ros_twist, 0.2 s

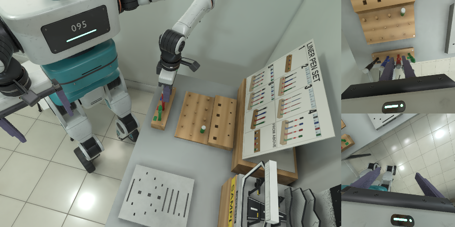R 297 -225 262, 0 0 -100, 0 -100 0, 128. L 365 188 140, 1 0 -100, 58 -82 0, 29. Base. Camera 747 -195 817, -38 41 -83, 66 75 7

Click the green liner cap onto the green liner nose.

right_twist: {linear: {x: 0.000, y: 0.000, z: 0.000}, angular: {x: 0.00, y: 0.00, z: 0.00}}
right_gripper: {position: 0.128}
left_twist: {linear: {x: 0.161, y: 0.087, z: -0.021}, angular: {x: 0.00, y: 0.00, z: 0.00}}
left_gripper: {position: 0.029}
cmd_vel: {linear: {x: 0.000, y: 0.000}, angular: {z: 0.00}}
